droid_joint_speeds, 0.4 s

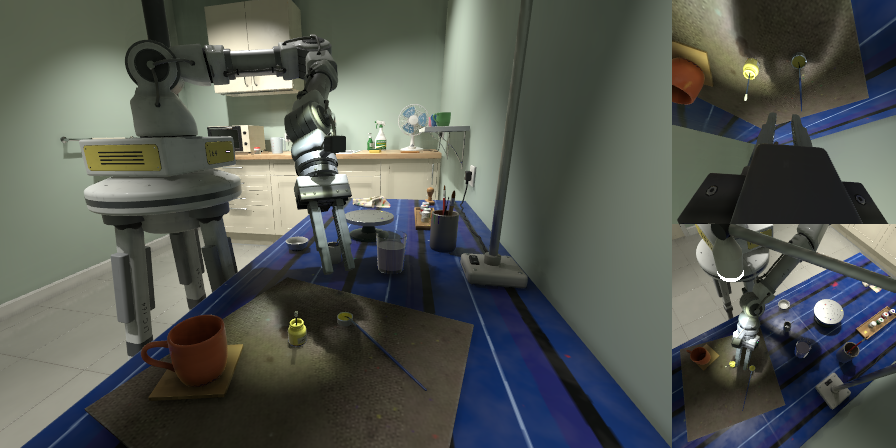R joints -32 82 -62 116 -57 -32 -45, 486 -242 121, 31 -49 -82, 84 54 0, 22. Torso joints 396. Camera 580 -639 302, -22 93 -28, 97 23 -2

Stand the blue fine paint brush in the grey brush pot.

[0.34, 0.13, 0.11, -0.44, -0.23, -0.26, -0.20, 0.68, 0.000]
